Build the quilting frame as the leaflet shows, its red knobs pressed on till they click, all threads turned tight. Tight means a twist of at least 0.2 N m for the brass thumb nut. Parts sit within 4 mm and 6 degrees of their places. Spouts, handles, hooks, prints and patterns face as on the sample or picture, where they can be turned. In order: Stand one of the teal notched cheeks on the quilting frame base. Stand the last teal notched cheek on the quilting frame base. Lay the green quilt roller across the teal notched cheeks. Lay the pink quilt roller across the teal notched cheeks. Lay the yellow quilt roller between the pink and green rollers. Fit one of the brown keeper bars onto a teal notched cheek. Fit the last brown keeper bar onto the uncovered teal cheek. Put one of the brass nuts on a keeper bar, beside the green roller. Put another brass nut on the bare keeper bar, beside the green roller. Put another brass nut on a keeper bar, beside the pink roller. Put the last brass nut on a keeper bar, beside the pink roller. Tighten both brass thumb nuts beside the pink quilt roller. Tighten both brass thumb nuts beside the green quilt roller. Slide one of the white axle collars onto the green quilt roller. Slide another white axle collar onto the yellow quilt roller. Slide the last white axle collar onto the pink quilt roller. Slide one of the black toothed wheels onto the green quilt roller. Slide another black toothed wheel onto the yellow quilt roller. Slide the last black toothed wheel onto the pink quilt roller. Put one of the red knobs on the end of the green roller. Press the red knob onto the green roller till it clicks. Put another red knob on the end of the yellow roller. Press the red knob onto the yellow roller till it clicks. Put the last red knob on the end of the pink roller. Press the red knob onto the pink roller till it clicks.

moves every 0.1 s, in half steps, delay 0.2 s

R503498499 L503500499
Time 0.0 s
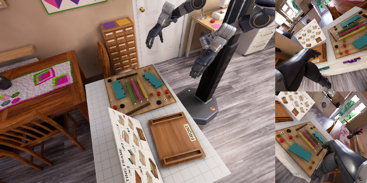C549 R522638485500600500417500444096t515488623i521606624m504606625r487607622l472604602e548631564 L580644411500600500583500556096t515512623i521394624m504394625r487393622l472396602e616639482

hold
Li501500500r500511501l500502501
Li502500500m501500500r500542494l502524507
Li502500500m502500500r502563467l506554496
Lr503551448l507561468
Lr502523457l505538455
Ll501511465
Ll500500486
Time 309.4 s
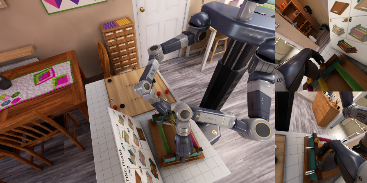C549 R523681363500600500594500467023t515528624i524566625m506565625r490540566l479539560e520628442 L534681304500600500499500600022t514472625i524435626m506435625r490460566l479461559e610644316

R501500503502544501500t500504499i499500500m500498499 L503498504500544500500t503479493i499510497m500509496l501500497
R501500503502570501500t501513497i499497499m500494498r500500498l500500498e481510571 L502498501500570500500i498511497r500500497l501500497e562500477
R500500504499586502500t502519494i499493497m499490496r500500497l500500497 L502498501500588500500t501481494m500509497r500500497
R500498504499592502500t502518494l501500497e483498581 L501498503500592500500r500500497l500500498e578498480
R501498503498590499500t502519493i499491497m500488495r500500497l501501497 L501498503500592500500m500508497r500500497l500500498
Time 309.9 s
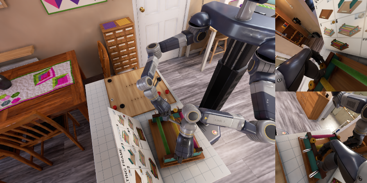C549 R523681364500600501574501433020t515530624i523565625m506565625r490540565l479539559e517630451 L534681304500600500539500592018t516469624i524436625m506436624r490460562l479461556e619645313

R500498500498584499500t502518494r500500497e490468544 L501498503502586501500l500500498
R500498500500578500500l500500498 L501498503502578501500r500499497l500499498
R501498503500574500500r500500497l500500498e498490508 L500498500499574502500
R501498503498574499500e506538501 L500498500499576502500
R501498503498578499500i498492498r500501497l500501498e514568485 L499498502500578500500t499480493i499511497r499499499l500499499e497480492
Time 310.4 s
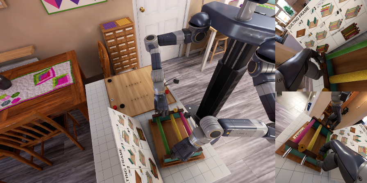C549 R523681364499600501504501400018t515531624i524564625m507565625r490540560l479540555e513624467 L534681304500600500593499536018t516469624i523436625m506437625r491460558l479460553e635644310

R499498502500582500500 L501498503500582500500
R499498502500586500500 L501498503500586500500
R499498502500590500500r499501499l500501499 L499498502500590500500t500481494i498510497r500498499l500499499
R499498502500592500500 L498498504500594500500e420470504
R499498502500580500500 L499498506500582500500t500482494i498509497m500507497
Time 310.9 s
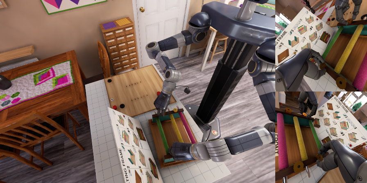C549 R523681364500600500428500431018t515531624i523564625m507564625r490541557l479541552e517635457 L534681303500600500589500454018t515469624i524437625m506437625r490458557l478459552e629641309

R499498502502562501500t501517494i499493498m499490496r500501499 L499498506500564500500t499484495i498508497m500506498
R498498504502538501500t500508498i500497499m500496498 L499496506500538500500t499493498i499504499m500502499
Rt501500500i500501500m500501500r500499500 L499496506500516500500t499500500i501500500m500499500
Rt501499500i500502500m500502500r500499501 Lt499502500i500499500m500498500
Rt501498500i500504500m500503500 Lt499502500i500497500m500497500
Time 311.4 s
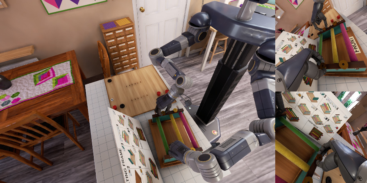C549 R523681363500600500404500472020t514530624i524563625m507564625r490542556l478541551e521637445 L534681303499600501557501418019t517470624i524436626m506437625r490457556l478458551e617635310

Rt500497500i500504500m500504500 Lt499503500i500496500m500496500
Ri500504500m500504500 Lt499504499i500495500m500496500r500501502l500501501
Rt500498499i500501500 Lt499504500r500500504l501502505
Rt500498500r500500501l500499501 Lt499502500m501498501r500501504l500501504
Ri500500501r500500502l501498503 Lr500502506l501502504
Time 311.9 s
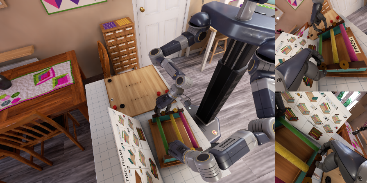C549 R523681364500600500404500472029t515525624i524569625m507570625r490541557l478541552e521637445 L534681304499600500556501417031t516476624i524430625m506431625r490458558l478459553e616635310

Ri500501500r500499506l501498505 Ll501502503
Ri500501500 Lr500501504l501501503
R501498503i500501500r500500503l500499503
Rr500500502l500500502 Lr500500502l500500501
Rr500500502l500500502 Ll500500501
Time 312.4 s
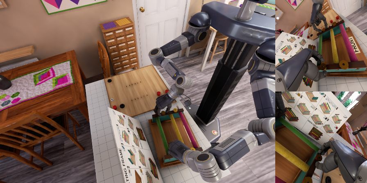C549 R523681364500600500404500472032t515524624i524570625m507570625r490540564l479539558e521637445 L534681304499600500556501417032t515477624i524430625m507430626r490460565l479461558e616635310

Rr500500502 Ll500500501
R501498503500484500500r500500502l500500502 L503498504498494499500
R501498503498462499500e485496540 L503498504498486499500
R501500503498432499500 L501498503500476500500
R500500504500408500500e479492581 L501498503500470500500
R502498505500402500500e481486580 L501498503500468500500
R503498504498406499500e485474562 L503500504500468500500
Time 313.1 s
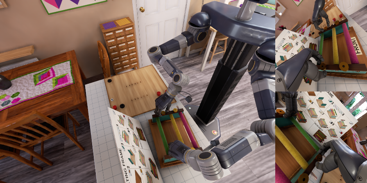C549 R523681363500600500416500446032t515524624i524570625m507570625r490540566l478539560e518636452 L534681304500600500564500423032t515477624i524430625m507430626r490460566l479461559e619636310

R502498501498412499500 L501498503500470500500
R499498502498418499500 L501498503500472500500
R499498502498420499500 L501500503500474500500e519504498
R499498502498420499500 L502498501499474502500
R502498501498418499500 L501496503499472502500
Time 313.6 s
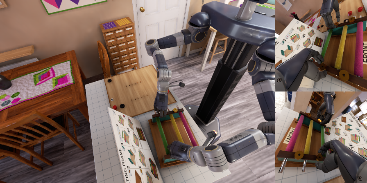C549 R523681364500600501486501401032t515524624i524570625m507570625r490540566l478539560e515632467 L534681304500600500584500445032t515477624i524430625m507430626r490460566l479461559e627640309

R504498502498416499500 L501498503500472500500
R504500502499408502500e509500431 L502500501500470500500
R501500503499398502500 L502500501500466500500
R502498501498410499500 L503498504500470500500e514498498
R504498502498432499500 L503498504500478500500
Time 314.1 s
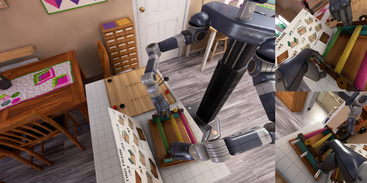C549 R523681364500600501569501427032t515524624i524570625m507570625r490540566l478539560e517634453 L534681304500600500596500473032t515477624i524430625m507430626r490460566l479461559e634641309

R501498503499460502500 L501496503500488500500
R500498504 L501498503
hold
hold
hold
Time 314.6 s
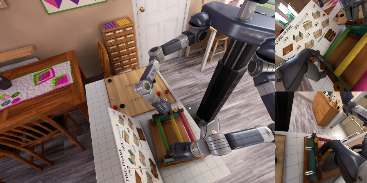C549 R523681363500600500593500463032t515524624i524570625m507570625r490540566l478539560e520632443 L534681304500600501599500487032t515477624i524430625m507430626r490460566l479461559e636641308

hold
hold
R503502504t500503500i500497500m500498500 L503502504t500497500i499503500m500503500
R504504502t500511500i500489500m500489500 L501504503t500489500i499511500m500511500
R503504504t500504499i500498499m500498499l501500499 L501502503t500495499i499503499m500503499
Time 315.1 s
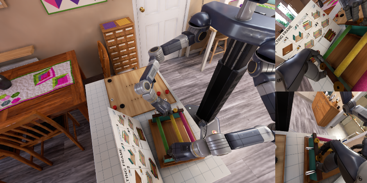C549 R523681363500600500593500463031t515524624i524570625m507570625r490540566l478539560e520632443 L534681304500600501599500487031t515477624i524430625m507431626r490460566l479461559e636641308

Rt501513496i499494498m499494498r500500498l501501498 L501500503t501486496i499507498m499507497r500500498l500499498
Rt502523492i498492497m499491496r500500497l501500497 Lt502477492i499510497m499510495r500500497l501500497
Rt503527489i498488496m499488495r500500497 Lt503472489i499513496m499514494l501499497
Rt503526490m500488495r500500497l500500497 Lt503473490r500500497l501499498
R502498501500504500500t503526490i499488496m500487495r500500497 L501498503499502502500t503473490i498513496m500513495r500500497l501499498
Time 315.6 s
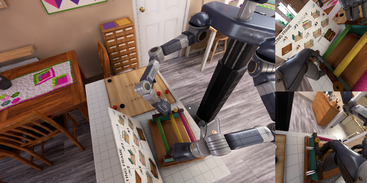C549 R523682364500600500593500463018t515531623i523563624m506565624r490540564l479539558e520632443 L534682304500600500599500486018t515470624i524437625m506436625r490460564l479461557e636641308

R502498501500522500500r500500497l501501498e492500521 L501498503499520502500l500500498
R503498504500548500500r500500497l501501498 L501498503500540500500r500500497l500500498
R500498504500576500500l500501498 L500498504499566497500i497513495l500500498
R500500504500594500500r500501497l500500498e485514586 L500498504498582499500e430478502
R500498504498586499500 L500498504500574500500t498474490i497514495r500499498l500499498
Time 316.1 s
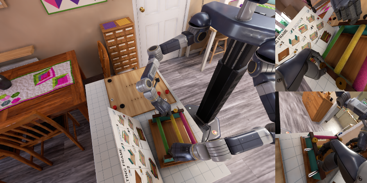C549 R523682363500600500575500434017t514531623i524562624m507565625r490540559l479540554e517635453 L534682303501600500591500458017t519469624i524436625m506437625r490460559l479460553e631641309

R501498503498564499500t506526490m499486494l500501498 L501498503501554503500t496476491i498513496m499511496
R502498501498534499500 L501498503501530503500t495474489i499514495m499512495
Rt510525491r499501499 L501498503500510500500r499499499l500499499
R499498502500502500500 Lt494474489
hold
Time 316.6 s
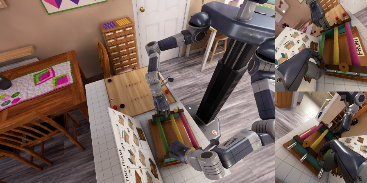C549 R524682364500600499536499407016t510532623i525561624m507565625r490541557l478541551e516635464 L534682304499600501566501425016t520469624i524437625m505438625r490459557l478459552e620637310

Rt511526490m499485494r500502499 Lt493474490r500499499
hold
R499498502500514500500 L501498503498514499500
R499498502500536500500t512526490i496489496e495484511 L501498503498536499500t492474489i498512496r500499500
R499498502500538500500 L501498503500538500500
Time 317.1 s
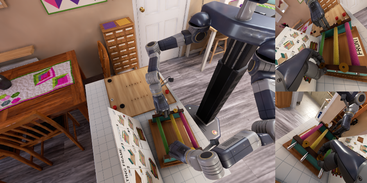C549 R523682363500600500532500405016t511532623i525562624m507565625r490543556l478541551e516635465 L534682303500600500563500423016t520469624i524437625m505438625r490458556l478458551e619637310

R499498502500520500500 L500498504500520500500
L500498504500506500500
R499498502 L501498503t490474489
Rt513526490
R498498504500508500500 L501498503500508500500
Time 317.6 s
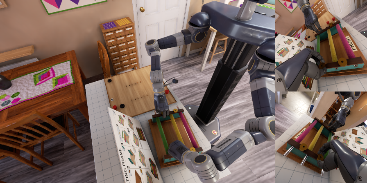C549 R524682363500600500516500401017t511532623i524562624m506565625r490543556l478541551e515632466 L534682303500600500550500413016t520468624i524437625m505438625r490457556l478458551e613634311

R498498504500520500500 L501498503500518500500
R498498504499522502500 L500498504500520500500t489474489m501512495
Rt513526489
R497498501500504500500
hold
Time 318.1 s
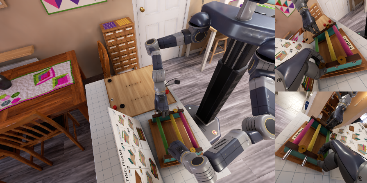C549 R524682364500600500505500400017t512532623i524562624m506565625r490543556l478541551e515632467 L534682304500600501541500409016t519468624i524437625m505437625r490457556l478458551e609633312

Lt488474489
hold
R496498503500494500500t507514496i498494498m499492497 L501498503500494500500t493487495i499506498m500506497
R498498504500478500500t499500500i500499500m500499500 L501498503500480500500t501500500i500499500m500501500e524504492
R499498502500476500500t500498500i500501500m500501500 L501498503500478500500t501501500i500498500m500499500
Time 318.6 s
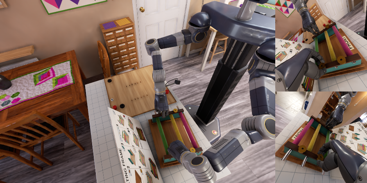C549 R524682363500600500506500400017t513532623i524562624m506565625r490543556l478541551e515632467 L534682304500600500541500409016t518469624i524438625m506437625r490457556l478458551e609633312

R500498500498488499500t500498500i500503500m501503500 L501498503500488500500t501502500i500497500m500498500
Rt500497500i500504500m500504500 Lt500503500i500496500m500497500
R500496504500500500500t500495500i500506500m500505500r500499502l500499502 L503494504t499505500i500495500m500494500r500501502l500501501
R500494504t501495500m500502500r500496503l501497503 Lt497505500r500500504l501503503
Rr500499505l500498505 Lm501497500r500501504l500501504
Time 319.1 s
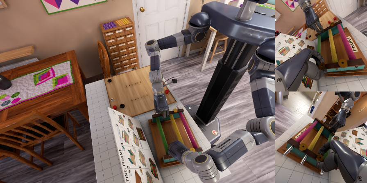C549 R523682363500600500518499402026t513527624i524566625m506569625r490543556l478541551e515633467 L534682304500600501552501415024t519473624i524434625m506434625r490457556l478458551e614634311

R504498502t501499500i500501501r500499503 Li500499501l500501503
Rr500501505l500500502 L501498503t499500500r500503504l500499504
Rl501500502 Lt499500500i500499500r500502504l501501504
Lr500501505l501501504
Rr500500502l501500502 L501496503r500500502
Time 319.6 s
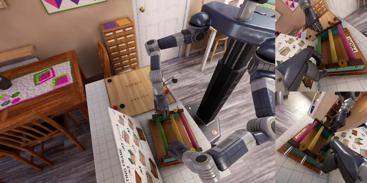C549 R523681363500600500518500402032t514523624i524570626m506570625r490541562l478539556e515633467 L534681304500600501552501414032t516477624i524430626m506430625r490460562l478460556e614634310

Rl500500502 L503486504r500500502
L503474504
Rr500499501 L510456503498498499500
L520444505498494499500
L547446505500484500500
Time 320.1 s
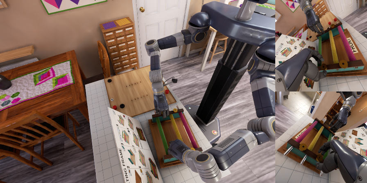C549 R523681363500600500518500402032t514523624i524570626m506570625r490541565l479539559e515633466 L534678304500600500552500415032t515477624i524430625m506430625r490460566l479461559e614633310

L576454508502476501500e595506479
L598468510500470500500e618516486
L608478510500466500500e625524499
L610486511502464501500e623530513
L609490513502462501500e621526525
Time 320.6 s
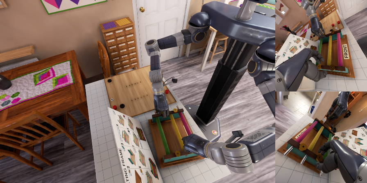C549 R523681363500600500518500402032t514523624i524570626m506570625r490540566l478539559e515633467 L553666305500600499568500427032t515477624i524430625m506430625r490460566l479461559e635633306

L607492512500462500500
L606494511501466498500
L593496510501470498500
L575496510501476498500
L552498507501484498500e545506531
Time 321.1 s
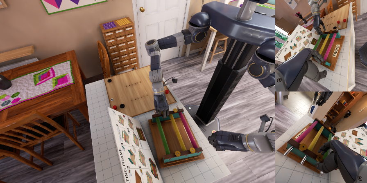C549 R523681363500600500518500402032t514523624i524570626m506570625r490540566l478539559e515633466 L582664307499600500589501455032t515477624i524430625m506430625r490460566l479461559e668641314

L531498504500492500500
L514498503500496500500
hold
hold
hold
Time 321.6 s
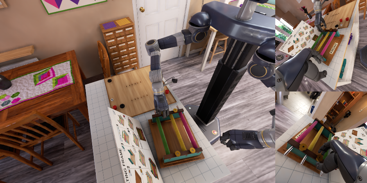C549 R523681363500600500518500402032t514523624i524570626m506570625r490540566l478539559e515633466 L592663308499600500594501465032t515477624i524430625m506430625r490460566l479461559e680644323

hold
R501488503
R501476503
R499458502e494472495
R496442500
R481426493
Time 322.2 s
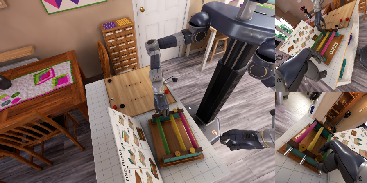C549 R523679363500600500518500402032t514523624i524570626m506570625r490540566l478539559e515632466 L592663308500600500594500465032t515477624i524430625m506430625r490460566l479461559e680644322

R468416484
R461424479e498456468
R463440480
R473458487
R483476494
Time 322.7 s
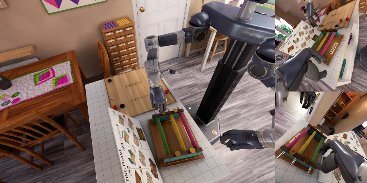C549 R517660360500600500518500402032t514523624i524570626m506570625r490540566l478539559e513621462 L592663308500600500594500465032t515477624i524430625m506430625r490460566l479461559e680644322

R492488498
hold
hold
hold
R501504503 L501502503
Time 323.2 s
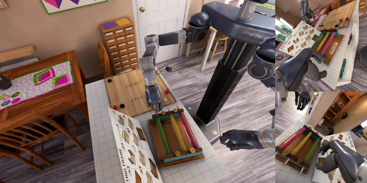C549 R512654357500600500518500402032t514523624i524570626m506570625r490540566l478539559e514618458 L592663308500600500594500465032t515477624i524430625m506430625r490460566l479461559e680644322

R501516503e501516498 L501514503e497512496
R502530505e501532498 L501530503e497528496
R500542504e501544498 L501542503e498542499
R501550503e501548498 L501550503e497548501
R501550503e501548498 L501548503e497546501
R501540503e501542498 L501538503e496540498
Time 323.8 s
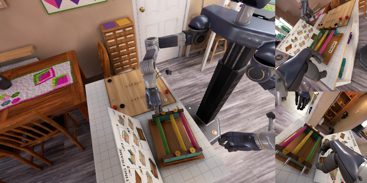C549 R512660357500600500518500402032t514523624i524570626m506570625r490540566l478539559e514624458 L592670308500600500594500465032t515477624i524430625m506430625r490460566l479461559e680650323

R501534503e501538498 L501534503e497536496
R501536503e501540498 L500538504e497538496
R501536503e501540498 L500536504e497538496
R501526503e500534496 L501526503e496532494
R501512503 L501512503e496516494
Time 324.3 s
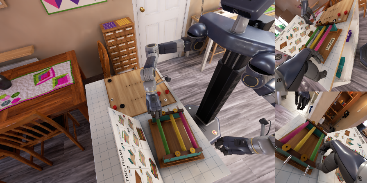C549 R512674357500600500518500402032t514523624i524570626m506570625r490540566l478539559e514638458 L592683308500600500594500465032t515477624i524430625m506430625r490460566l479461559e680664323

Le497504496
R503498504
hold
hold
R504500511
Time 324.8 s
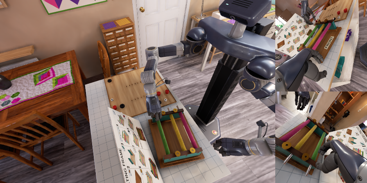C549 R513676357500600500518500402032t514523624i524570626m506570625r490540566l478539559e514640458 L592686308500600500594500465032t515477624i524430625m506430625r490460566l479461559e680666322

R509498522
R517494542
R524494561
R531496577e497500570
R535500588 L501498503
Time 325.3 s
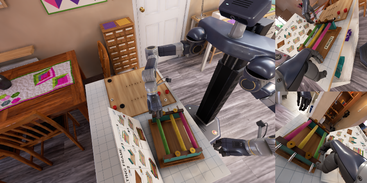C549 R514676362500600500518500402032t514523624i524570626m506570625r490540566l478539559e513641463 L592686308500600500594500465032t515477624i524430625m506430625r490460566l479461559e680666322

R538506592
R540510593
R540518593e521514586
R539528590
R536540582
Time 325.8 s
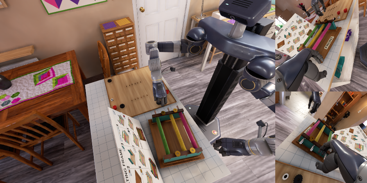C549 R524676385500600499518499402032t514523624i524570626m506570625r490540566l478539559e515644485 L592686308500600500594501465032t515477624i524430625m506430625r490460566l479461559e680666322

R531552573
R520558550
R511558528e523528527
R505544512502500501500
R503528504
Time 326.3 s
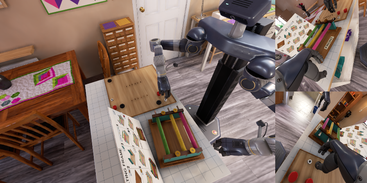C549 R533690405500600499518499402032t514523624i524570626m506570625r490540566l478539559e525654507 L592686308500600500594500465032t515477624i524430625m506430625r490460566l479461559e680666322

R502512501
hold
hold
R501506503
R502514501
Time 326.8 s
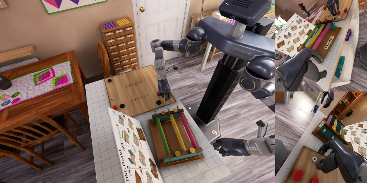C549 R533695406500600500518500402032t514523624i524570626m506570625r490540566l478539559e526656508 L592686308500600500594500465032t515477624i524430625m506430625r490460566l479461559e680666322

R502524501
R502532501
R504534502
R501530503t501503500i499495500m500496500
R501524503t501511500i499487500m500488500
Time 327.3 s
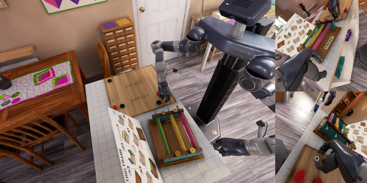C549 R533703406500600500518500402032t514523624i524570626m506570625r490540566l478539559e527660508 L592686308500600500594500465032t515477624i524430625m506430625r490460566l479461559e680666322

R502516501m500488500
R502508501t500510501i500493500m500495500
Rt500499500i500498499
Rt500507497i499495498m500496498r500500499
Rt502514495i498491497m499491496r500500497l501500498
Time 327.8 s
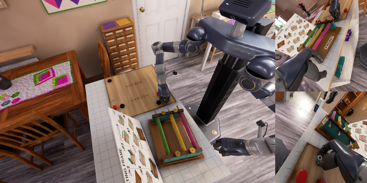C549 R533706406500600500518500402014t515532625i524560626m507562626r490540566l478539559e528662508 L592686308500600500594500465032t515477624i524430625m506430625r490460566l479461559e680666322

Rt502520493i498489496m499489495
Rt502519493r500500497l501501497
Rt502520493i498489496m500489496r500500497
Rl501500498
R500500504r500500497l500500498
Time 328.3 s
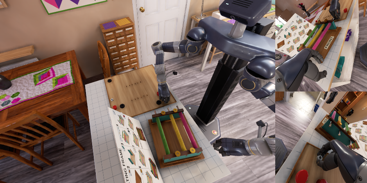C549 R533706406500600500518500402011t515533624i523558625m506560625r490540562l479539556e528662508 L592686308500600500594500465032t515477624i524430625m506430625r490460566l479461559e680666322

R500492504l500500498
R501478503e494486499
R498460499497504496500r500501497l500501498e492478498
R496450498497508492500
R489456499494514484500
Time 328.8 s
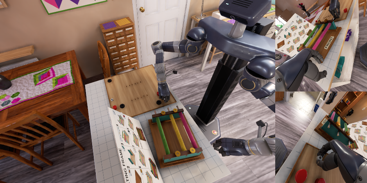C549 R533703406500600500518500402011t515532624i523557625m507559626r490540559l479540554e528661508 L592686308500600500594500465032t515477624i524430625m506430625r490460566l479461559e680666322

R486468497493520477500i499490497r499501499l500501499
R483478498493524474500
R483486498493524474500
R483490498491524473500m499489495r500502499l500501499
R484492497491524473500
